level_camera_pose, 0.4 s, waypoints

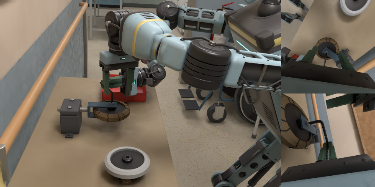R -99 443 1000, -85 -1 -52, 1 -100 0, 6. L -47 411 898, -1 100 0, -87 -1 -50, 70. Base. Camera 580, 2 43 90, 100 -6 0
R475611500415499448501400500006 L488603474499600500413499450070 B500500500

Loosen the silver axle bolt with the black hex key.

R475612500415499448501400500000 L488603475 B501500500
